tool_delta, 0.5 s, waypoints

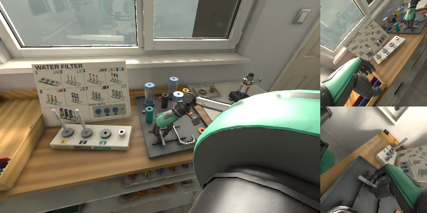R 34 518 406, -8 100 -2, -96 -8 -26, 6, tips 15 37 124, 24 58 125, 6 58 125, -9 40 59, -21 39 54. L -439 280 130, 1 100 0, -16 0 -99, 50, tips 15 -14 124, 21 -79 125, 4 -79 125, -12 -80 122, -27 -82 109. Base. Head -45 37. Camera 542, 3 64 77, 100 -5 0

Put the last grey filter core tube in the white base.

R500504471496506505494t503522491i498489496m499489495r499501497l500501498 L500500500500500500501t500500500i500500500m500499500l500499500 B500500500
